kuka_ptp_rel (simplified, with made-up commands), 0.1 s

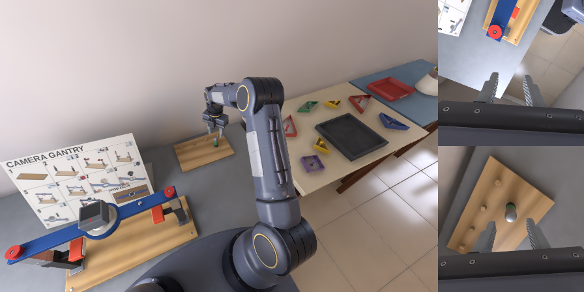R joints -1 53 -11 67 -13 60 53, 597 -260 113, -1 0 -100, -78 -62 1, 50. L joints -2 -19 -25 100 -26 89 -92, 241 438 372, 0 0 -100, -93 -36 0, 41. Torso joints 502. Base. Camera 42 -30 759, 57 -25 -78, -41 -91 0

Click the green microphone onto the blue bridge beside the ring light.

R: PTP_REL {A1 0.12, A2 0.30, A3 0.00, A4 -0.16, A5 0.03, A6 -0.17, A7 -0.06}
